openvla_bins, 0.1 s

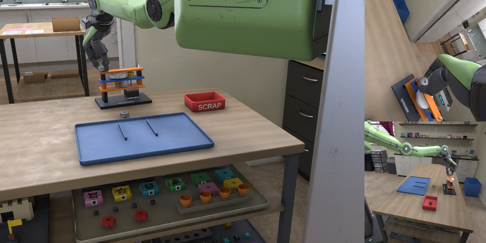R -253 -173 1186, 25 86 44, -74 -12 66, 10, tips 15 30 124, 15 66 126, 7 44 67, -10 40 59. Base. Camera 1245, -1 -93 -36

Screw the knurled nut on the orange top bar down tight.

128 128 128 118 156 155 0 128 127 128 128 129 128 128 128 128 128 128 128 128 128 128
